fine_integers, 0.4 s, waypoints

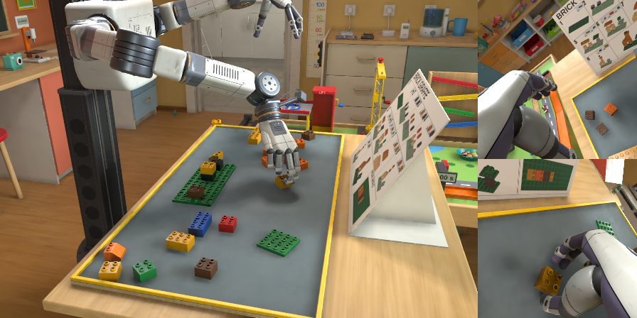R 661 -359 38, 0 0 -100, 58 -81 0, 44, tips 15 17 124, 23 76 125, 6 76 125, -10 40 66, -22 39 60. L 581 -53 336, 0 0 -100, -100 0 0, 96, tips 15 12 123, 21 -106 124, 4 -106 125, -13 -107 122, -28 -104 102. Camera 807 -1339 517, -24 88 -40, 97 25 -1
66081,-35921,3788,29875,9631,31,4390,1477,1690,12405,2326,7564,12486,592,7596,12488,-983,4022,6604,-2163,3926,5956,58141,-5316,33613,22216,-22205,-13,9600,1510,1198,12309,2108,-10567,12423,400,-10622,12529,-1252,-10687,12155,-2813,-10439,10220

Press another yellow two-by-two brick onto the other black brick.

66027,-35918,3163,29868,9634,46,4423,1486,1699,12407,2333,7473,12481,591,7613,12444,-991,4048,6542,-2144,3936,5959,58094,-5314,33629,22213,-22211,-8,9600,1510,1198,12309,2108,-10567,12423,400,-10622,12529,-1252,-10687,12155,-2813,-10439,10221
